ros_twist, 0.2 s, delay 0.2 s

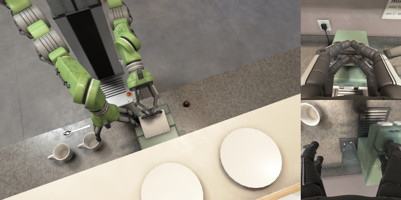R 705 33 243, 17 11 -98, -1 99 11, 126, tips 18 -74 147, 18 79 144, -18 74 147, -18 -74 147. L 712 170 305, 94 0 -35, 0 -100 0, 0, tips 18 5 147, 18 -7 147, -18 -7 147, -18 5 147. Camera 1020 111 1088, -41 8 -91, 33 94 -6

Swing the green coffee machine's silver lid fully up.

right_twist: {linear: {x: 0.000, y: 0.000, z: 0.000}, angular: {x: 0.00, y: 0.00, z: 0.00}}
right_gripper: {position: 0.121}
right_thumb: {thumb_x: 0.000, thumb_y: 0.000, thumb_z: 0.000}
right_index: {index_x: 0.000, index_y: -0.009, index_z: -0.002}
right_middle: {middle_x: 0.000, middle_y: 0.000, middle_z: 0.000}
right_ring: {ring_x: 0.000, ring_y: 0.000, ring_z: 0.000}
left_twist: {linear: {x: 0.087, y: -0.001, z: 0.071}, angular: {x: 0.00, y: 0.55, z: 0.00}}
left_gripper: {position: 0.000}
left_thumb: {thumb_x: 0.000, thumb_y: 0.000, thumb_z: 0.000}
left_index: {index_x: 0.000, index_y: 0.000, index_z: 0.000}
left_middle: {middle_x: 0.000, middle_y: 0.000, middle_z: 0.000}
left_ring: {ring_x: 0.000, ring_y: 0.000, ring_z: 0.000}
